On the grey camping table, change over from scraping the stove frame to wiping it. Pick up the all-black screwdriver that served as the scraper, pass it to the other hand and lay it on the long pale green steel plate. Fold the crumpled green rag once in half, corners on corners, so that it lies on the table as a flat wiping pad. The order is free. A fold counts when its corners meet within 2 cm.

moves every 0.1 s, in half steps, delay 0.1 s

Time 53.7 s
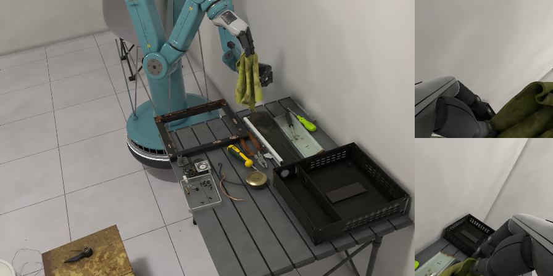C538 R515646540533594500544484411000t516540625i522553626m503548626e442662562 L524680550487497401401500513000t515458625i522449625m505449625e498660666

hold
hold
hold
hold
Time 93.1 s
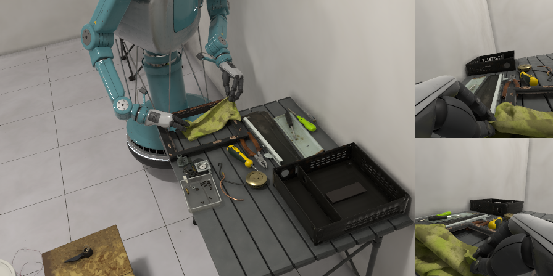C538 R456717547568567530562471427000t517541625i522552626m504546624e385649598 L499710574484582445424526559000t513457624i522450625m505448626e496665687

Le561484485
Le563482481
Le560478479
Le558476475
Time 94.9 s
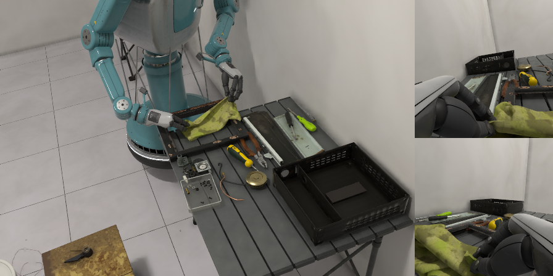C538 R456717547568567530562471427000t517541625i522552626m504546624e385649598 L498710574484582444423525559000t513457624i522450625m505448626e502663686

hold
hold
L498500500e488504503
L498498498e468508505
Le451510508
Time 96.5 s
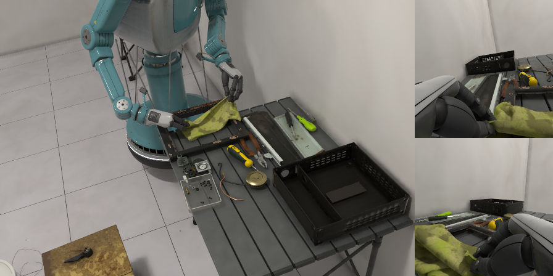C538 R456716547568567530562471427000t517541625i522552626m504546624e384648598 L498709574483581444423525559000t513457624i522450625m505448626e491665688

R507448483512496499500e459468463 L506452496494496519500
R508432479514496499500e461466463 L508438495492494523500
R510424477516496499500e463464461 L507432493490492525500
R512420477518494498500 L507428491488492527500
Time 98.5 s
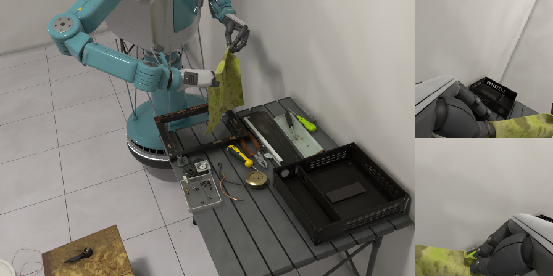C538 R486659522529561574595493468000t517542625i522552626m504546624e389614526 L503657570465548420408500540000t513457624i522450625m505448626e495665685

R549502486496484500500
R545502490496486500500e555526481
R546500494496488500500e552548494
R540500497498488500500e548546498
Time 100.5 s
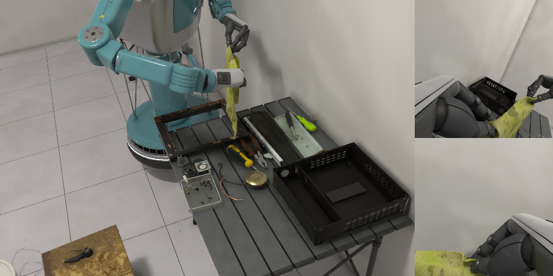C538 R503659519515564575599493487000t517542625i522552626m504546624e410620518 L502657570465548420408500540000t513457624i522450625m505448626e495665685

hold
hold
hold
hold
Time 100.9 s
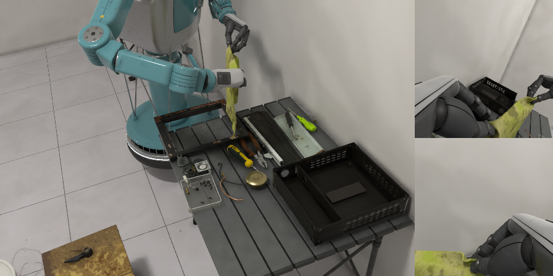C538 R503659519515564575599493487000t517542625i522552626m504546624e410620518 L502657570465548420408500540000t513457624i522450625m505448626e495665685

hold
hold
hold
hold
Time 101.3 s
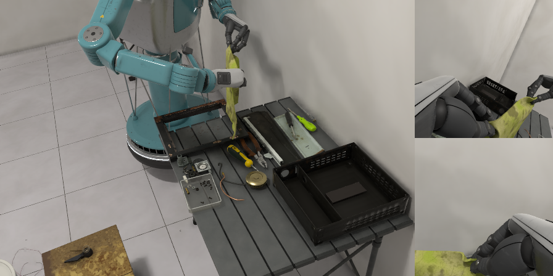C538 R503659519515564575599493487000t517542625i522552626m504546624e410620518 L502657570465548420408500540000t513457624i522450625m505448626e495665685

hold
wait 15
R504506502498498502500 L502506502
R508514505498498504500 L506514505502498500500
R521522510499498506500 L515526509504496500500
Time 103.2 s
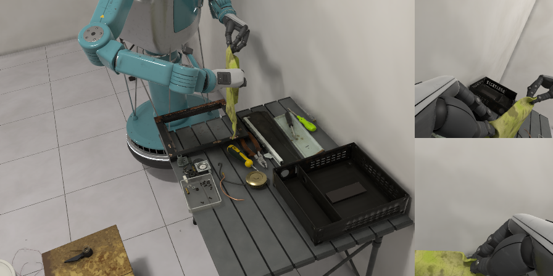C538 R503659519514564575599493487000t517542625i522552626m504546624e411620518 L503657570465548420408500540000t513457624i522450625m505448626e495665686

R533530513497498506500 L521534512504496498500
R548536518496500504500 L532542517504494498500e508500525
R558538521494502502500 L542546521504490500500e508500527
R564538525494502501500 L548546522504490500500
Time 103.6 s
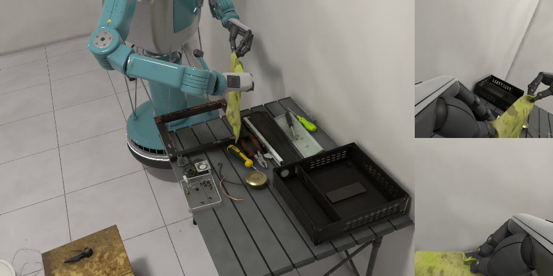C538 R509665522511566574599497488000t517542625i522552626m504546624e417625519 L507664573468551420407500537000t513457624i522450625m505448626e495665689

R568538524494504501500 L550544524504490498500
R568538524494504501500 L554544524506488498500
R568538524492504501500 L556542521508488497500
R564540523490506501500 L556542519508488497500
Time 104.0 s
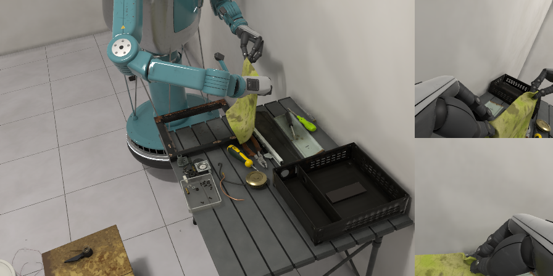C538 R523674527512569572599497487000t517542625i522552626m504546624e428632522 L518674578475554420405500530000t513457624i522450625m505448626e497665694

R560542521490506501500 L552544520508486497500
R552544518492506501500 L542546517508486499500
R541548515492504503500 L531548511508488499500e494500499
R529548510492504503500 L521546508508490497500e494500495
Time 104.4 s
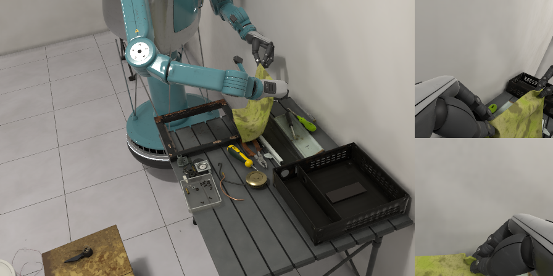C538 R536682531513573567599497483000t517542625i522553626m504546624e439637526 L529683582483559421402500521000t513457624i522450625m505448626e497665696

R519542506492504501500 L512542505506492498500
R508530503 L504532502504496500500
R502520500496502500500 L502520500504498500500
R502508500 L500508500502498500500
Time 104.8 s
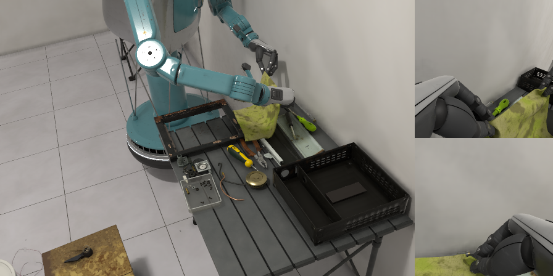C538 R540691533514576563598498481000t517542625i522553626m504546624e444640529 L532692583487562423401500516000t513457624i522450625m505448626e495665695

hold
L500500500
R500500500
hold
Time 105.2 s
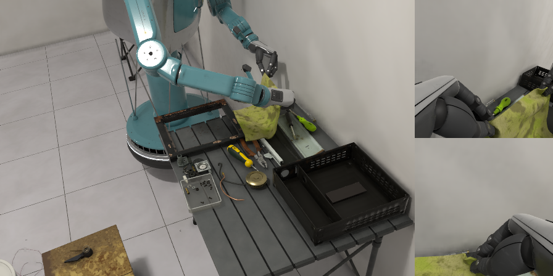C538 R541692533514577562598498481000t517542625i522553626m504546624e445640529 L532693583488563423401500515000t513457624i522450625m505448626e494665694

hold
hold
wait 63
R498506498 L498506500
R494514499 L496512498500502500500
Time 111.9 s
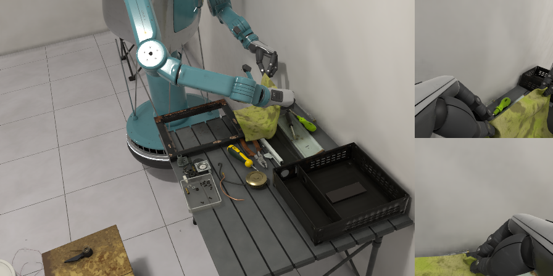C538 R540692533514577562598498481000t517542625i522553626m504546624e445640529 L532693583488563423401500515000t513457624i522450625m505448626e494665694

R488524497 L490520497500504500500
R479530492 L481524494500506500500
R465532489 L467526489500508500500
R455530486 L455528486500510500500
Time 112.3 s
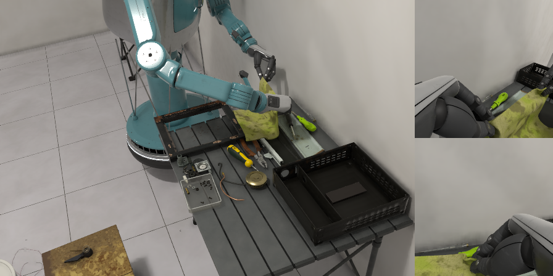C538 R536698531514577563598498481000t517542625i522553626m504546624e442642531 L528698581485563424402500519000t513457624i522450625m505448626e493665693

R448526482 L444528483502510500500
R446524482 L442528481502510500500
R448526482 L444528481504512500500
R452530484 L448532484506512499500e493500489
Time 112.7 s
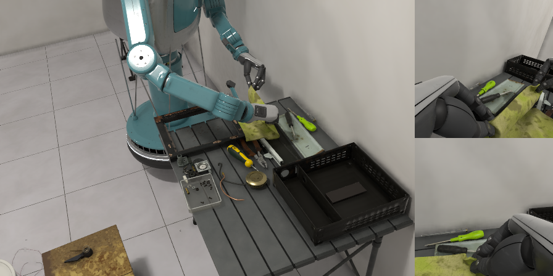C538 R526703528514577562598497480000t517542625i522553626m504546624e437643531 L518703578480564425403500526000t513457624i522450625m505448626e488666691

R459536489 L457534488506512498500
R465538493 L467536491506510498500
R473534494 L475534494506510498500
R480530496 L482528496506508498500
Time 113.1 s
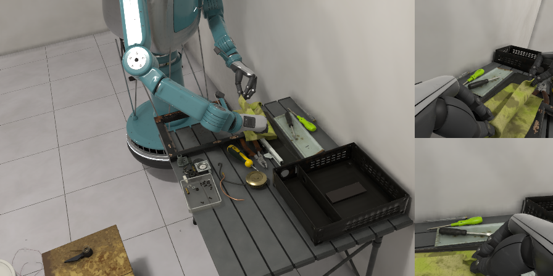C538 R518710526514577563598497480000t517542625i522553626m504546624e433645532 L509711576475567430406500533000t513457624i522450625m505448626e487666688

R488522497 L488520497504506500500
R492514499 L492512497504504500500
R498506498 L498506498
hold
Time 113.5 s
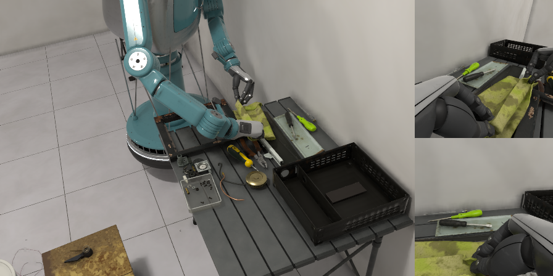C538 R516715525514577562598497480000t517542625i522553626m504546624e434646534 L506715575473569433407500537000t513457624i522450625m505448626e487666687

hold
hold
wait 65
R504494502 L504496502498500500500
R512488503 L510488503498498500500
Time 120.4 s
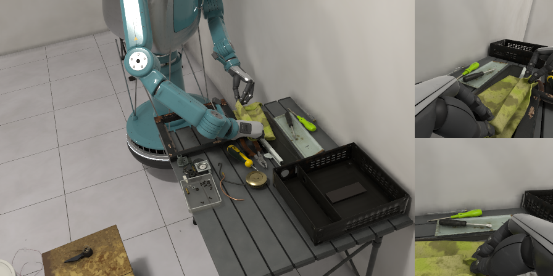C538 R516714525514577562598498480000t517542625i522553626m504546624e434646534 L507715575473569433407500537000t513457624i522450625m505448626e487666686

R523476506e503490488 L521476506496494502500
R535466507e507486485 L531468509494492502500
R545460510 L539462513492492503500
R553462514 L547460514492490503500
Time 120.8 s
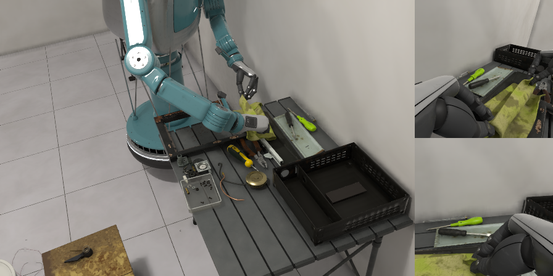C538 R521709526514577562598498480000t517542625i522553626m504546624e434644532 L512709576475567430406500533000t513457624i522450625m505448626e488666689

R558472517 L553468516494488502500
R560486519 L556478517494488501500e519498514
R560498517 L554486518494488501500
R552506516 L548494516496490500500
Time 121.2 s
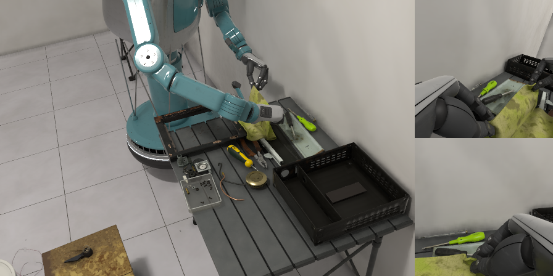C538 R533704530514577563598498481000t517542625i522553626m504546624e442643532 L523703580481563425403500525000t513457624i522450625m505448626e492666692

R537506513 L533498511496492500500
R523504508 L521498508
R506500501 L504498504
R490498497 L492498497502500500500
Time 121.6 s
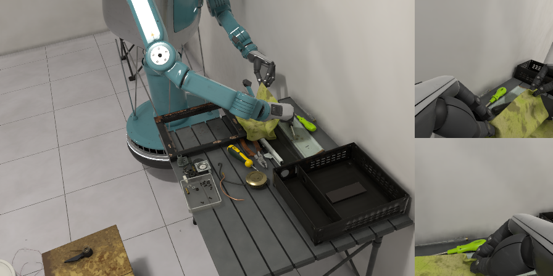C538 R540705532514577563598498481000t517542625i522553626m504546624e450644535 L529702582484561423402500521000t513457624i522450625m505448626e493665694

R473494490 L475498492502504500500
R461492487 L461500487502506500500
R450496484 L450506484504508500500
R444502483 L444514483506510499500
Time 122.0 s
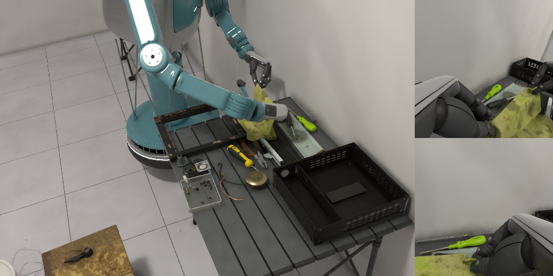C538 R533704530514577562598498480000t517542625i522553626m504546624e442643532 L522703579481563425403500524000t513457624i522450625m505448626e491666692

R446512482 L447522484506512498500
R451522486 L450530484506512498500e491500487
R455530490 L459536487506510498500e495500486
R461532489 L465536489506508499500
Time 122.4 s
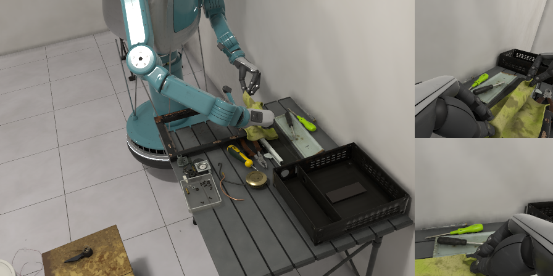C538 R523707527514577562598497480000t517542625i522553626m504546624e436644532 L513708577477566429405500531000t513457624i522450625m505448626e488666690

R467532493 L473534492506508499500
R475528494 L480530496504508498500
R482522498 L486522497
R490512499 L492514499502502500500
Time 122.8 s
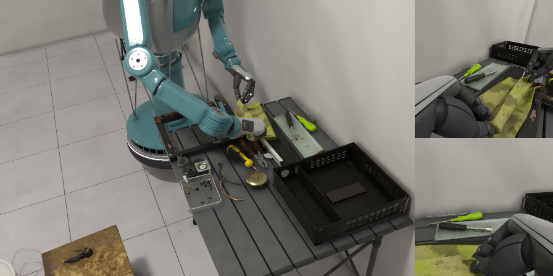C538 R517713526514577562598497480000t517542625i522553626m504546624e434646533 L507715575474569432407500536000t513457624i522450625m505448626e487666687

R494506499 L496506498
hold
hold
hold
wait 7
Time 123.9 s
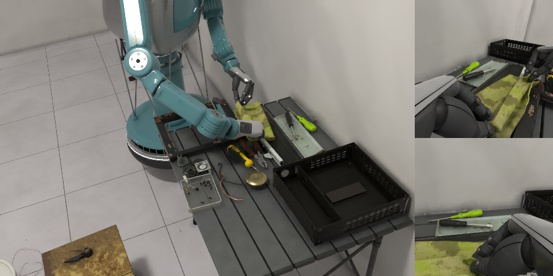C538 R516714525514577562598498481000t517542625i522553626m504546624e434646534 L506716575474569433407500537000t513457624i522450625m505448626e486666686

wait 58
R498500500500498498500 L498502500502502498500
R496500498500494496500 L496502500501504494500
R494502499497488492500 L494504499501508490500
R492502497495484488500 L492504497503510486500
R488502497495482488500 L490504495505512484500
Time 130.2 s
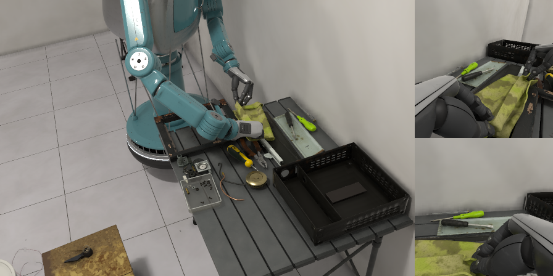C538 R515715525514577563599494485000t517542625i522553626m504546624e435646534 L505716575474571434408503539000t513457624i522450625m505448626e486666686

R488502499495482488500 L490504495505512484500
R492502499495486490500 L492504497503510486500
R494502499498490494500 L496502498501506492500
L496500498500502496500
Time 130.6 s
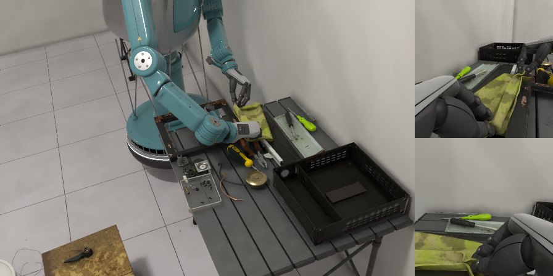C538 R513715525513578561599486497000t517542625i522553626m504546624e438646534 L504717574478575438412512547000t513457624i522450625m505448626e486666685

hold
L500500500
hold
hold
hold
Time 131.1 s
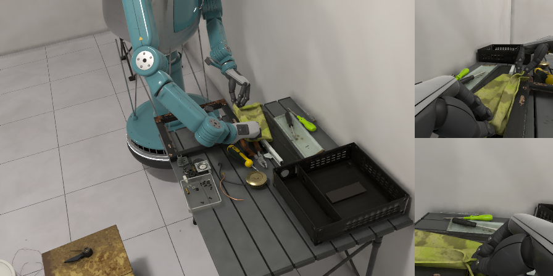C538 R513715525513578561599485499000t517542625i522553626m504546624e440646534 L503718574478576438413514547000t513457624i522450625m505448626e486666685

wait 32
Rt503535481i496474487m501491494 Lt507467482i497520489m500512493
Rt501520490i498487494m501500498 Lt505481491i498509495m499504496
Rt499498497i499505499m500513500 Lt503502498i499492500m499493498
Rt498487500i499512500m499513501 Lt502513501i500485501m499489500
Rt498485500i499512499m499517502 Lt503516501i500486500m500489500
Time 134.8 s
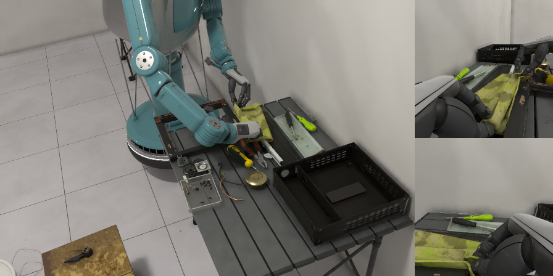C538 R513715525513578561599485499002t516540623i521558626m504555624e440646534 L503718574478576438413514547003t514460623i521443625m504441624e486666685

Ri499508499m500511501 Lt502513501m500493501
Rt500496500i500502499m500505500 Lt501505500i500498500m500498500
Ri500499500 Lt500500501
Lt500499500m500501500
Rt500503500 Li500501500
